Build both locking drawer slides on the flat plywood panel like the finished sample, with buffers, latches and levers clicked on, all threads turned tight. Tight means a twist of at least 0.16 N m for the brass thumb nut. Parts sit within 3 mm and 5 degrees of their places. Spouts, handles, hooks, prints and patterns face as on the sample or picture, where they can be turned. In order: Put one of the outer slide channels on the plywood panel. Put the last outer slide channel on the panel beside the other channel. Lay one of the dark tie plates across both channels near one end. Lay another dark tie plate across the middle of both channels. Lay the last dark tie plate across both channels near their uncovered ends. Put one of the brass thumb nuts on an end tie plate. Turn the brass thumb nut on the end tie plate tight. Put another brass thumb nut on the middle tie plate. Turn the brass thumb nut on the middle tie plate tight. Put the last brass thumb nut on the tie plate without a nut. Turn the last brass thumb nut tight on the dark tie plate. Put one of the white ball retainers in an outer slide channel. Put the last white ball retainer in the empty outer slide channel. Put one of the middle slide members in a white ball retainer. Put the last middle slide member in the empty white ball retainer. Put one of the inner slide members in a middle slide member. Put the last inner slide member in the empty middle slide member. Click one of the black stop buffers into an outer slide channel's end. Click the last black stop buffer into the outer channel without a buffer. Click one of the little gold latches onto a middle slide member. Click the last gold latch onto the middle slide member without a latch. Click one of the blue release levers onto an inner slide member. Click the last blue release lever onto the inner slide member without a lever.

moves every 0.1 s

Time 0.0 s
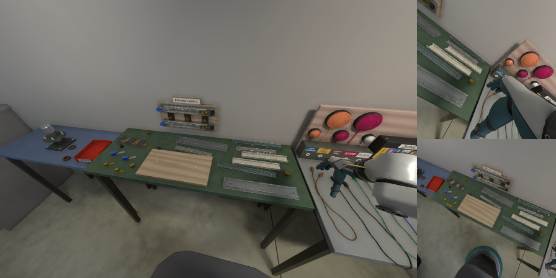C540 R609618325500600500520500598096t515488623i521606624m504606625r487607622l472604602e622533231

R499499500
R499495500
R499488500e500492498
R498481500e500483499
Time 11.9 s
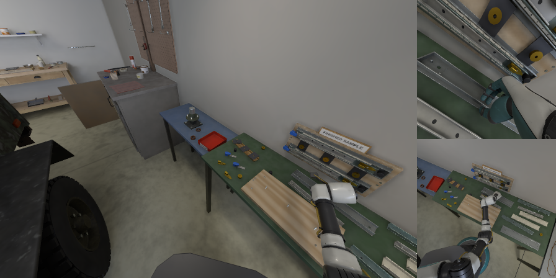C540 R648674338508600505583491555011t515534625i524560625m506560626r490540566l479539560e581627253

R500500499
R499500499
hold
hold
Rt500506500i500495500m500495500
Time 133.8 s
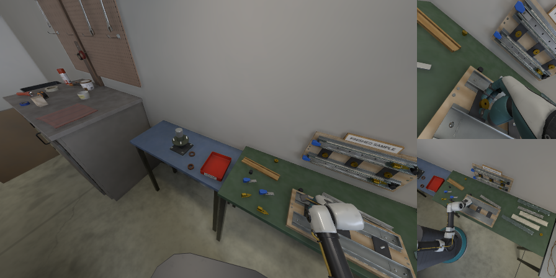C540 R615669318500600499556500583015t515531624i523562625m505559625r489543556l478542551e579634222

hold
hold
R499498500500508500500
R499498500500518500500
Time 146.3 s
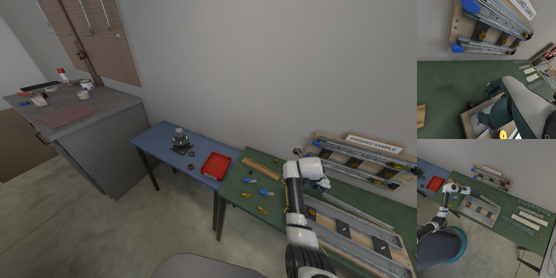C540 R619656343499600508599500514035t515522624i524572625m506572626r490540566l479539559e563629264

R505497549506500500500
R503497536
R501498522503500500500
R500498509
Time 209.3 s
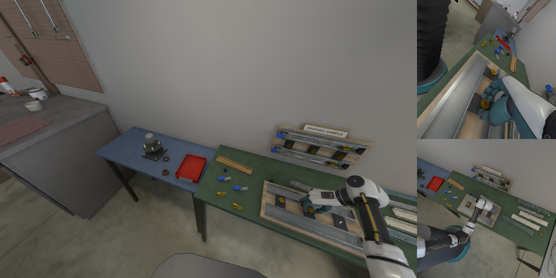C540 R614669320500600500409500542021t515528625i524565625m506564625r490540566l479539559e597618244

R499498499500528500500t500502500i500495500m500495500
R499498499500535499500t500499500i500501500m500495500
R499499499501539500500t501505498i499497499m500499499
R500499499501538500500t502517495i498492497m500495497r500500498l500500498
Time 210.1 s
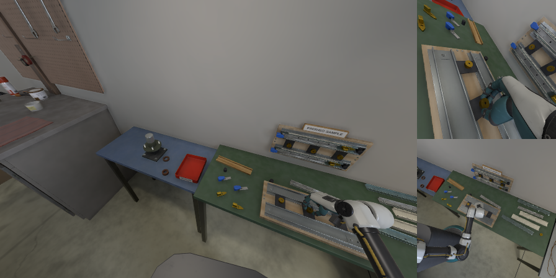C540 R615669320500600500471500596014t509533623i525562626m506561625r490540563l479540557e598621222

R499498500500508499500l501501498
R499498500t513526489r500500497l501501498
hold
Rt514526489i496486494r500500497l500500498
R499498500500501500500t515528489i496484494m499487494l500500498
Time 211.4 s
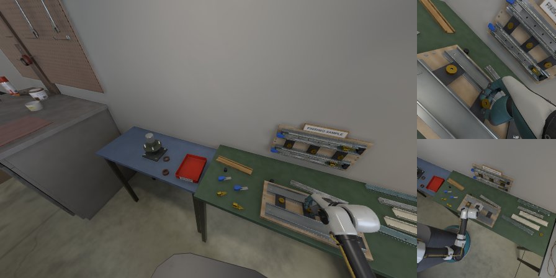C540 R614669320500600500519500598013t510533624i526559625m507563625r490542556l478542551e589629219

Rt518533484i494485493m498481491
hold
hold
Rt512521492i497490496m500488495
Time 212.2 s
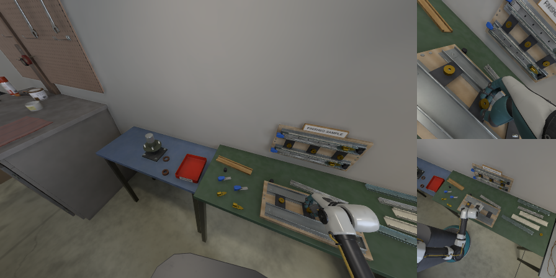C540 R615668320500600500520500598019t510530624i526563625m506564625r490543556l478542551e589629219

Rt503490500i499510500m500508500r500499502l501497503
Rt504492500i498509500m500505500r500498506l500498505
Rt503497500i498504500r500499504
Rt502500500r500497504
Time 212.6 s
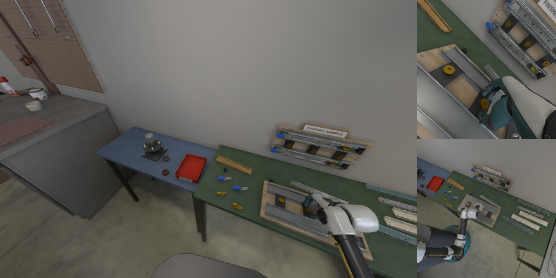C540 R615669320500600500521500598036t514521624i524572625m506572625r490541561l478539556e589629219

Rr500499505l501500502
R499496500
R499490500l500500502
R499482500l500500502
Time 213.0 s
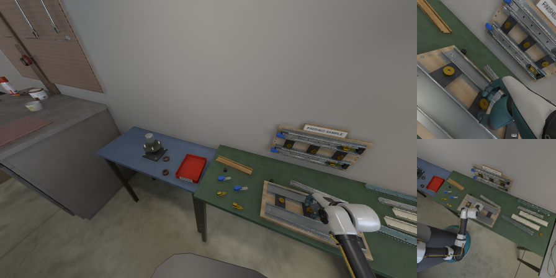C540 R615667320500600500521500598035t514522624i524572625m506572625r490540565l479539557e589628219

R499473500r500500501
R499469500
R499474500l500500501
R498484500
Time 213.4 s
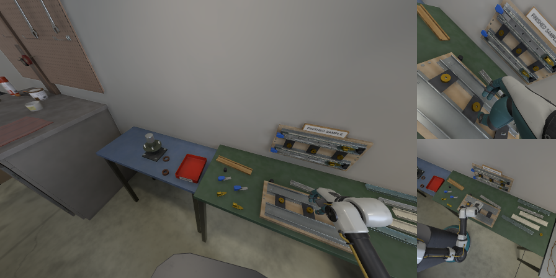C540 R615657320500600500521500598035t514522624i524572625m506572625r490540566l478539559e594624219

hold
hold
R499498501
hold
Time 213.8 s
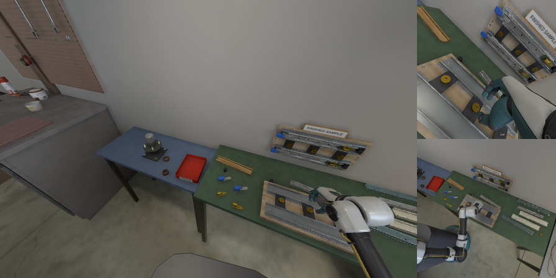C540 R614656320500600500521500598035t514522624i524572625m506572625r490540566l478539559e595624219

hold
B501497499
B503491496
B505484492
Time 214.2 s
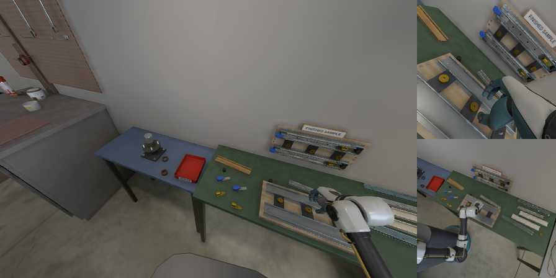C540 R615655320500600500521499598035t514522624i524572625m506572625r490540566l478539559e597624219

B508476489
B510469486
R501500501 B512463482
B514457479
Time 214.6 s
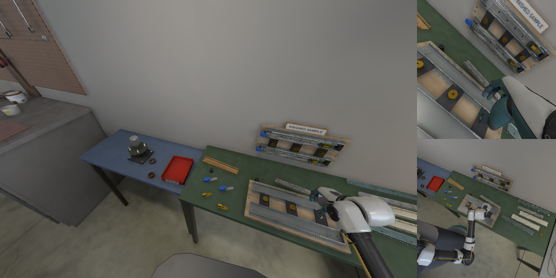C540 R615656320500600500521500598035t514522624i524572625m506572625r490540566l478539559e594624219

B516452478
B517447476
B518443473
B519440471
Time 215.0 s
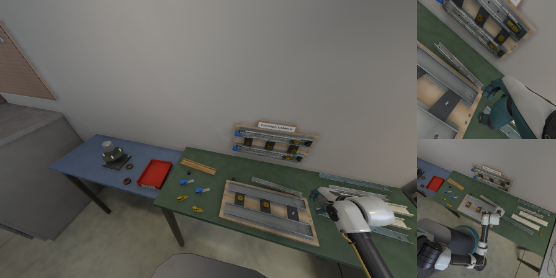C540 R615656320500600500521500598035t514522624i524572625m506572625r490540566l478539559e596624218

B520438471
B520436470
B520436470
B519436470
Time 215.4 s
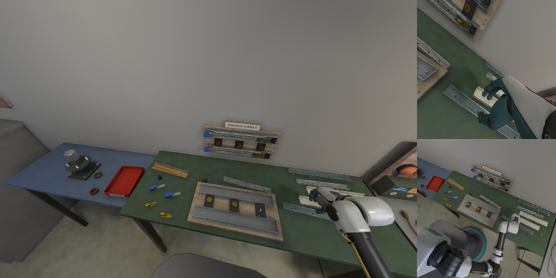C540 R614656320500600500521500598035t514522624i524572625m506572625r490540566l478539559e592624219

B519438471
B518441472
B518445474
B517448476
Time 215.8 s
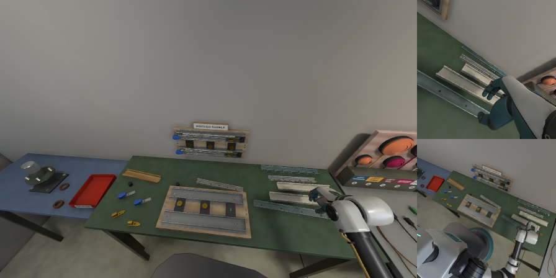C540 R614656320500600500521500598035t514522624i524572625m506572625r490540566l478539559e592624219

B515453478
B513458480
B511465483
B509472487
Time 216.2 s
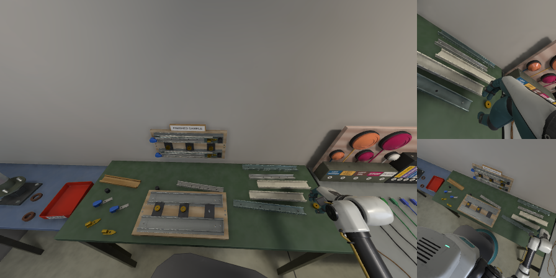C540 R613656320500600500521500598035t514522624i524572625m506572625r490540566l478539559e592624219

B507478490
B505485493
B503493496
hold
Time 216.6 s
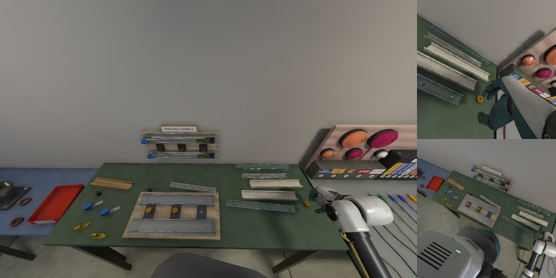C540 R613656320500600500521500598035t514522624i524572625m506572625r490540566l478539559e593624219

hold
hold
hold
hold
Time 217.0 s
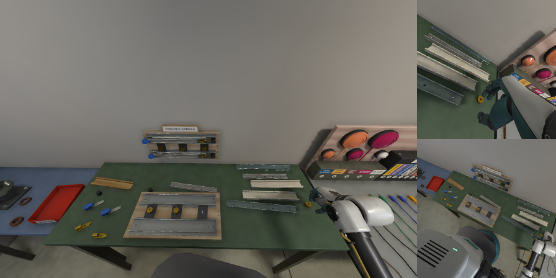C540 R615656320500600500521500598035t514522624i524572625m506572625r490540566l478539559e596624219

hold
hold
hold
R502501506500503500500t501499500
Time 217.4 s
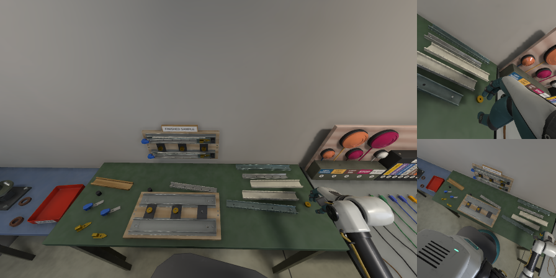C540 R614656320500600500521500598035t514522624i524572625m506572625r490540566l478539559e595624219

R506505513500506500500t501500500
R511515522500509500500
R512524525500511500500
R509530520500509500500
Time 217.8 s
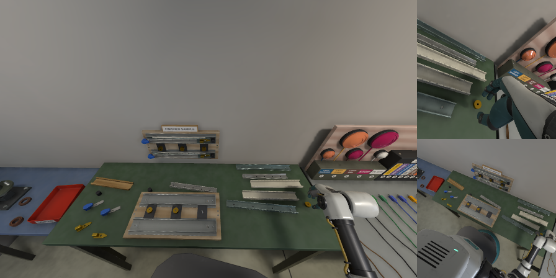C540 R618662327500600500531500595035t515521624i524572625m506572625r490540566l478539559e588629229

R504530510
R501525503
R500519500
R499513499
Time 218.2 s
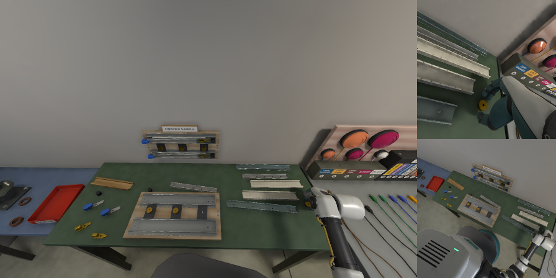C540 R620673329500600500535500594035t515521624i524572625m506572625r490540566l478539559e583632232

R499508499
hold
hold
hold
Rt500504500i500496500m500496500
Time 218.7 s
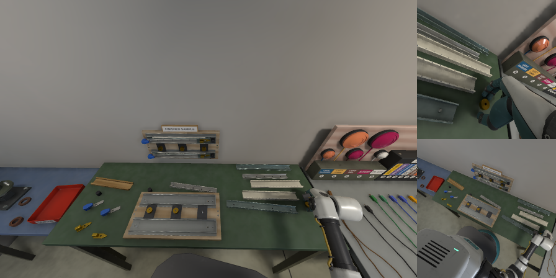C540 R620675329500600500535500594035t515521624i524572625m506572625r490540566l478539559e582632232

hold
Ri500496500m500495500
Rt500503500i500496500m500495500
Rt500503500i500496500m500495500
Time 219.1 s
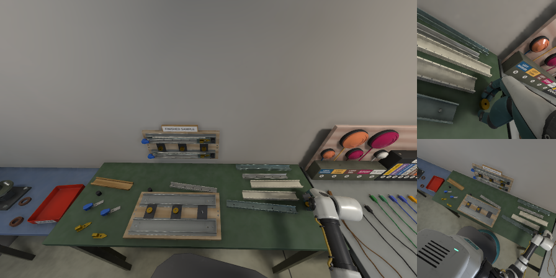C540 R620675329500600500535500594025t515526624i524566625m506566625r490540566l478539559e582632232

Ri500496500m500495500
Rt500503500i500496500m500495500
Rt500503500i500496500m500495500
Rt500499500i500495500m500501500
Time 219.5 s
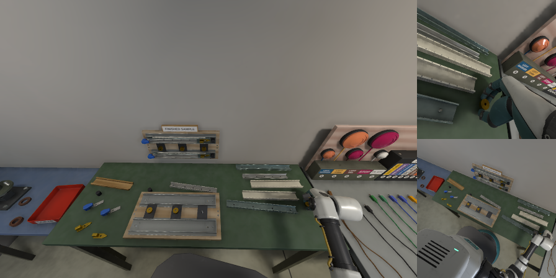C540 R620675329500600500535500594020t515527624i524562625m506561626r490540566l478539559e582632232

Rt499500500i499500500m500499500
Rt500509498i499497499m500496498r500500499l501500499
Rt502519495i498494498m499491497r500500497l501500497
Rt502517496
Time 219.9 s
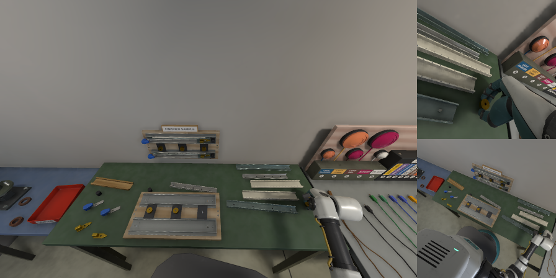C540 R620675329500600500535500594018t515529624i524562625m506561625r490540565l479539558e582632232

Rt502516496i499492498m499492497r500500497
R498497500i499491497m500492497r500500497l501500498
R498490500r500500497l501501498
R499481500t501516495r500500497l501501498
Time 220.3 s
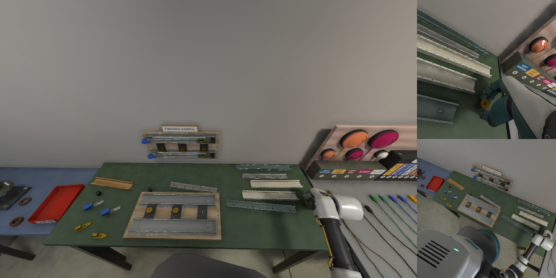C540 R620673329500600500535500594016t516529624i524561625m506560625r490540561l479540555e582632232

R500466500t501517495i498491497r500500497l500500498
R499457500500498500500t501518494m500492496l500500498
R497459497500490500500r500501497l500500498
R495470493499480500500t501519494i499490497m499491496l500501498
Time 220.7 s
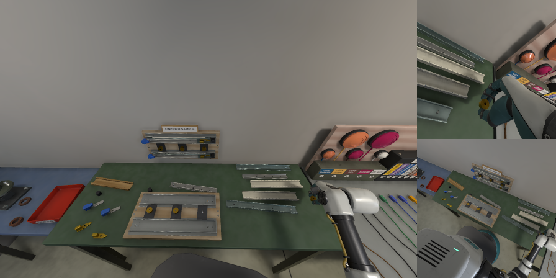C540 R620660329500600501531500595016t516529624i523561625m507560625r491540558l479540553e588629231

R494484489499469500500t501520494
R493493487500461500500t501521493i499489496m499490496r499501499
R492498486500457500500l500501499
R492498486500456501500t501521493i498488496r499501499
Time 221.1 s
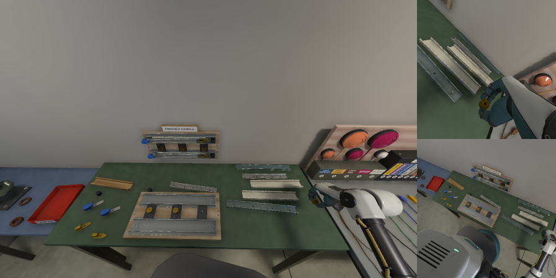C540 R617656324501600499477501597016t515530624i524561625m506560625r490541557l479541551e600619225

R492498487500456501500m500490495r500502499
R492498487500457501500
R492498487500459501500
R493498489500463501500
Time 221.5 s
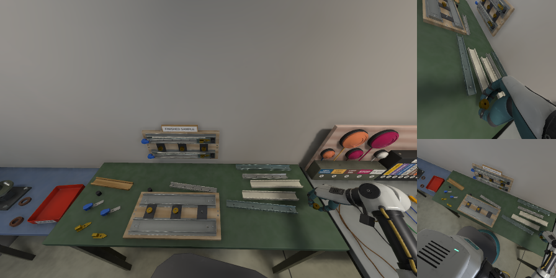C540 R614656318500600500428501570016t515530624i524561625m506559625r490543556l478542551e605614229

R495499492500473500500
R496499495500483500500
hold
R498498498
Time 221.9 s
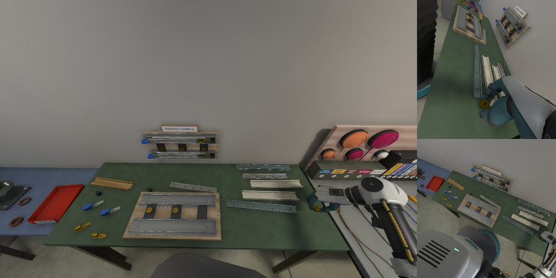C540 R613656317500600500415500553016t515530624i524561625m506559625r490543556l478542551e605614234

R499498499500500500500
hold
hold
B499502502
B496507508
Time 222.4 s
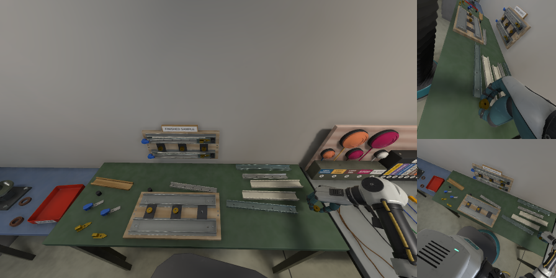C540 R613656317500600500415500553016t515530624i524561625m506559625r490543556l478542551e604614234

B490515518
B485522528
B480530536
B476535543
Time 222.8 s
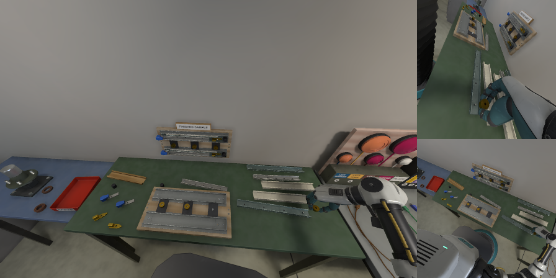C540 R612656316500600500415500553016t515530624i524561625m506559625r490543556l478542551e603614233

Rt503522493m499490496 B473540550
B470544555
B468547558
B467547559
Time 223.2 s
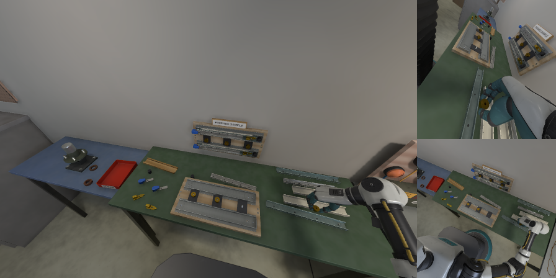C540 R613656316500600500415500553016t515530624i525561625m506559625r490543556l478542551e601614235

B466548560
B467547558
B469544555
B472540550
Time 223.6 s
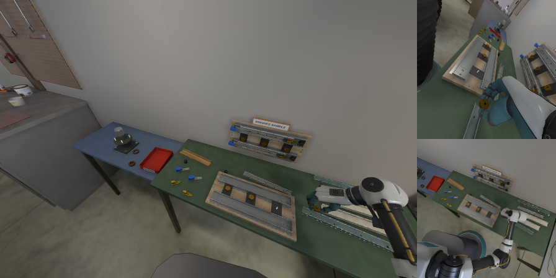C540 R614656316500600500415500553016t516530624i525561625m506559625r490543556l478542551e606614234

B476535545
B481529537
B485523529
B489516519
